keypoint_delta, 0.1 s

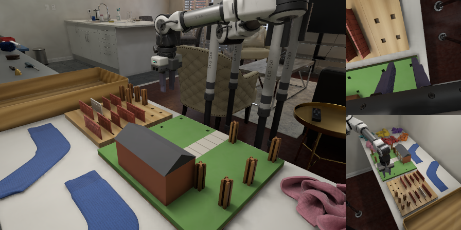R -20 270 803, 0 100 0, 73 0 68, 32. Base. Camera 406, 0 43 90, 100 0 0

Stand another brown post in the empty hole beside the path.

R462499539499500500499500500
